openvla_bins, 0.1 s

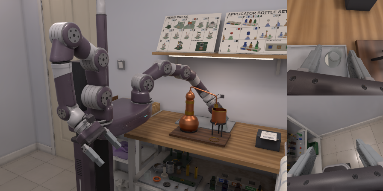R -127 214 864, 70 71 -7, -50 41 -77, 94. L 538 162 1564, 54 80 -28, -65 18 -74, 60. Base. Camera 591, 0 -97 -23

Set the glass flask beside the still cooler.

128 128 128 128 128 128 255 128 128 128 128 128 128 64 128 128 128
